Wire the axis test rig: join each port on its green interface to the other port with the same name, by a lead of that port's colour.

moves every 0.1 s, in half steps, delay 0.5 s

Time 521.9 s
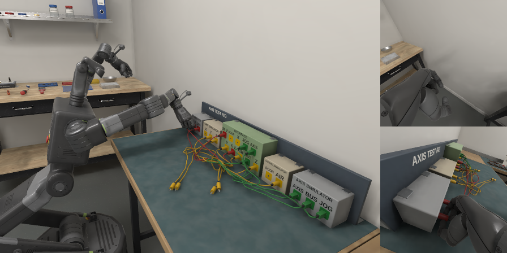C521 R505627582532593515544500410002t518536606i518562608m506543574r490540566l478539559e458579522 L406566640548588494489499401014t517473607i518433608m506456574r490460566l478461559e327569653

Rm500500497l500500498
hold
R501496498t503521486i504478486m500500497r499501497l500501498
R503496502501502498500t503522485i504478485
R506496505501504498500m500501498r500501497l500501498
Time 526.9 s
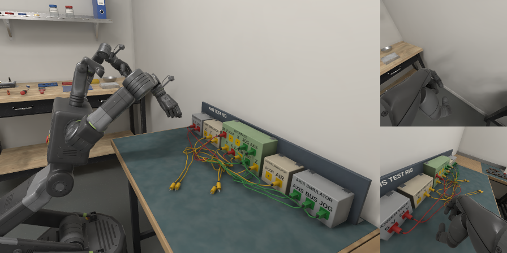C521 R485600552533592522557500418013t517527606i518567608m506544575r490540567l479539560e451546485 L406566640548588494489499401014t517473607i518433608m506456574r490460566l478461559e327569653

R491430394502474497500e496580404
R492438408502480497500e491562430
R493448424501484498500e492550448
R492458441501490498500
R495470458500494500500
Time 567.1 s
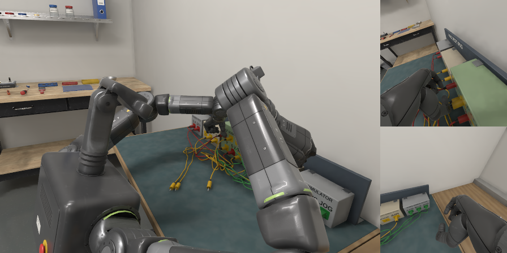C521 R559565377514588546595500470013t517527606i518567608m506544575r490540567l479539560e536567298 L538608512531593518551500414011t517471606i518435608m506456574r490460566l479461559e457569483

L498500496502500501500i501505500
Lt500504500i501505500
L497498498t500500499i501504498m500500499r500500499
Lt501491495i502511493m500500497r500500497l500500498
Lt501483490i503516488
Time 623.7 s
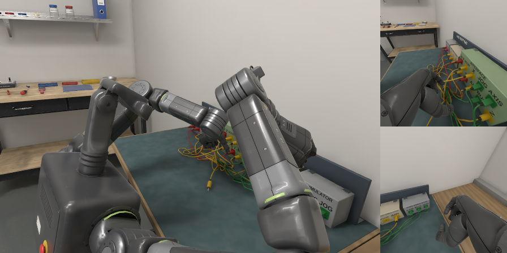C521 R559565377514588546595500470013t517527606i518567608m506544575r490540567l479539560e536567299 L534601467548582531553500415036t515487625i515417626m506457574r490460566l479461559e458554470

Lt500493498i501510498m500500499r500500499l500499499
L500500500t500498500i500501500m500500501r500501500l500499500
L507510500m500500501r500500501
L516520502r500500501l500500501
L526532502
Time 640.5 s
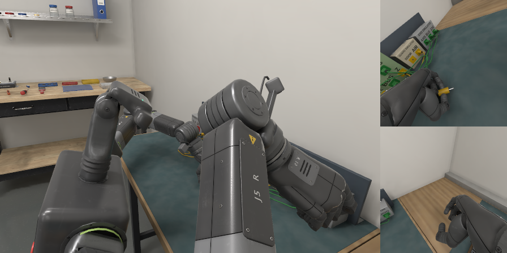C521 R554565335528588539581500441013t517527606i518567608m506544575r490540567l479539560e508568267 L523634445496599488404500527001t517465605i519442607m506456570r490460563l479461557e442587510

L510476475489492501500
L514478465485490503500
L518482461481486505500m500499499r499499499l500499499
L519486459478486506500
L519488459478486503500
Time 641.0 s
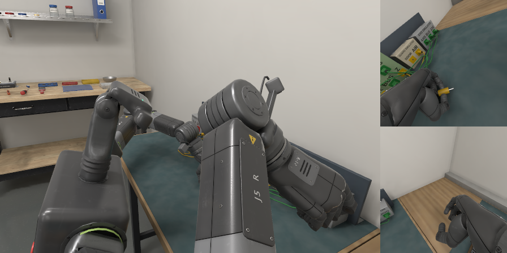C521 R554565335528588539581500441013t517527606i518567608m506544575r490540567l479539560e508568267 L523633445496599488404500527001t517465605i519442608m506456566r491460558l479461553e442587510

L520490457479486501500i504518488r500498499
L519490456482486501500e529492489
L520490457484488501500e529490489
L514492468489492501500e523490490
L506496482
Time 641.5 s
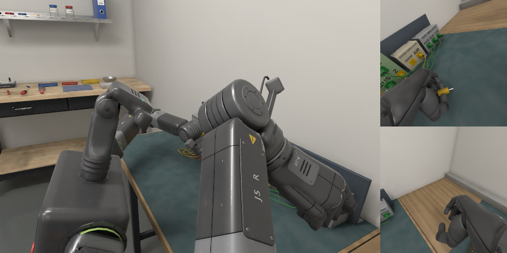C521 R554565335528588539581500441013t517527606i518567608m506544575r490540567l479539560e508568267 L527629437495597475402499518002t516465605i519442608m506455563r490458557l478459551e448585508

L500496493498500499500
hold
hold
L507496485500496500500
L518494473500492500500
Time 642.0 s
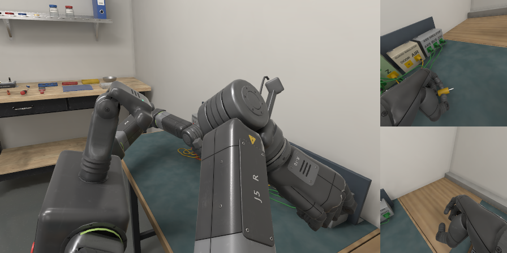C521 R554565335528588539581500441013t517527606i518567608m506544575r490540567l479539560e508568267 L531627428497592461400500508002t516465605i518442608m506455563r490457556l478459551e454584506

L526492460500488500500
L529490456498486499500t504483491
L529490456498484499500
L529490456498482499500
L529490456500482500500
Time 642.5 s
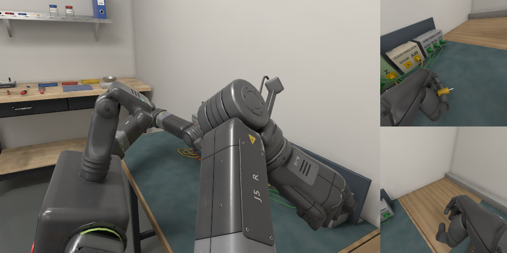C521 R554565335528588539581500441013t517527606i518567608m506544575r490540567l479539560e508568267 L533627426497591459400500506002t516465605i518442608m506455563r490457556l478459551e455583505

L530490455501484498500e549474459
L527490458501486498500
L524492463501488498500
L516492477
hold
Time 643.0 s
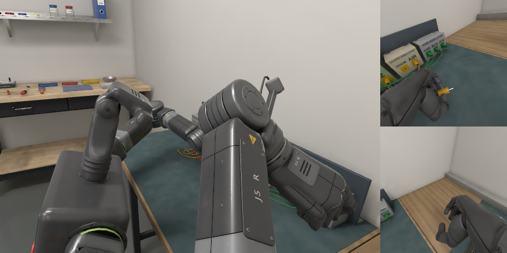C521 R554565335528588539581500441013t517527606i518567608m506544575r490540567l479539560e508568267 L539625418501591458400500496002t517465605i518442608m506455563r490457556l478459551e466580499

hold
hold
L499478504
L501460511500496500500
L504448531500474500500
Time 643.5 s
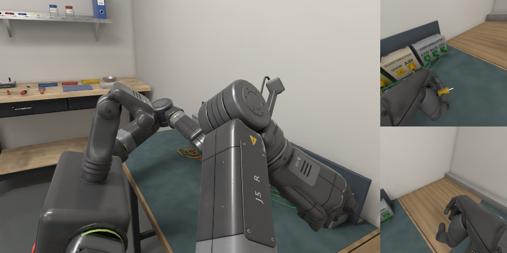C521 R554565335528588539581500441013t517527606i518567608m506544575r490540567l479539560e509568267 L546624408507591459401500484002t517465605i518442608m506455563r490457556l478459551e475575491

L506454548500450500500e486458489
L507468556503432500500
L507482556503426500500
L508496552503426502500
L511496549502426501500e523468457
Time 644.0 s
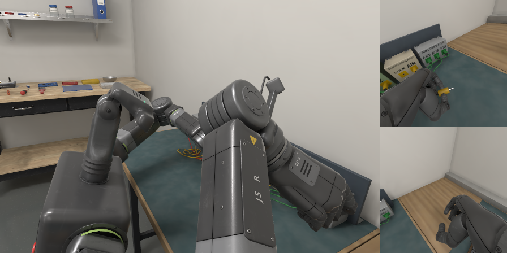C521 R554565335528588539581500441013t517527606i518567608m506544575r490540567l479539560e509568267 L547619409508591459402500481002t517465605i518442608m506455563r490457556l478459551e475574491

L511498544503426502500e532472449
L512500540503426502500e534476446
L516502538502428501500e541488443
L521504539502426501500e541490441
L522506537500428503500
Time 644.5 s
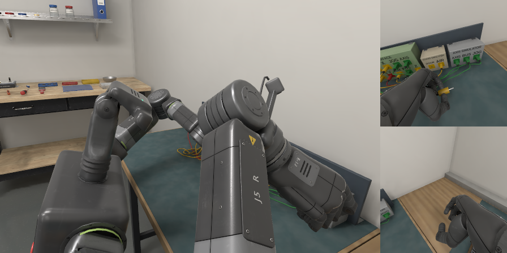C521 R554565335528588539581500441013t517527606i518567608m506544575r490540567l479539560e508568267 L550613422527591470427500431002t518465605i518442608m506455563r490457556l478459551e474565486

L525510537500428503500
L529512538500426503500
L533516538500428503500
L539522538500432503500
L545528537500440500500e548542434
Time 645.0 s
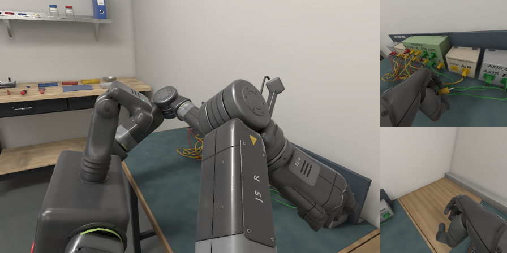C521 R554565335528588539581500441013t517527606i518567608m506544575r490540567l479539560e508567267 L555614433538592493481500402002t518465605i518442608m506455563r490457556l478459551e482560474

L541530532500462500500e536542450
L532524524e525530471
L516516515
hold
L499498502
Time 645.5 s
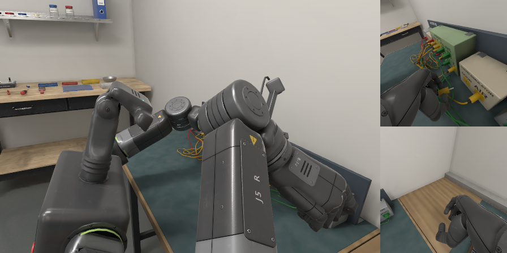C521 R554565335528588539581500441013t517527606i518567608m506544575r490540567l479539560e508567267 L564619442533593514540500408002t518465605i518442608m506455563r490457556l478459551e494566459

L497496500501500498500
L499498502
hold
hold
hold
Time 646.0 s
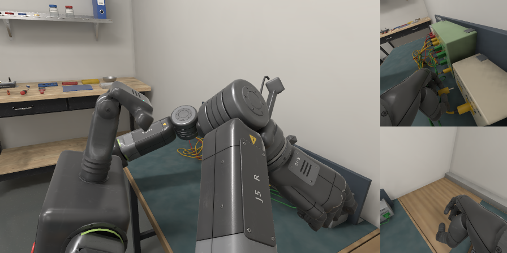C521 R554565335528588539581500441013t517527606i518567608m506544575r490540567l479539560e508567267 L569623446531593518550500413002t518465605i518442608m506455563r490457556l478459551e499572453

hold
hold
hold
L496496502
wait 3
L501508506
L504516511498498499500
L509522515
